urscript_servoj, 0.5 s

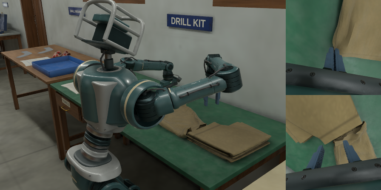R joints 107 30 -101 87 -75 89 -15, 503 -136 979, -1 0 -100, -94 34 0, 50. L joints 88 27 -107 34 104 -74 -85, 649 340 839, 9 0 -100, -100 1 -9, 2. Torso joints 340. Base. Camera -523 -1006 1519, 54 76 -35, 81 -59 -4
servoj([1.8646, 0.5319, -1.7693, 1.5206, -1.3135, 1.5465, -0.2620]) # right
rq_move(138) # right
servoj([1.5373, 0.4680, -1.8668, 0.5904, 1.8107, -1.2872, -1.4776]) # left
rq_move(250) # left
set_torso([0.340])
set_base([0.000, 0.000, 0.0000])

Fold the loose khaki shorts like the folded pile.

servoj([1.5000, 0.4333, -1.8515, 0.5000, 1.8150, -1.2790, -1.5300]) # left
rq_move(255) # left
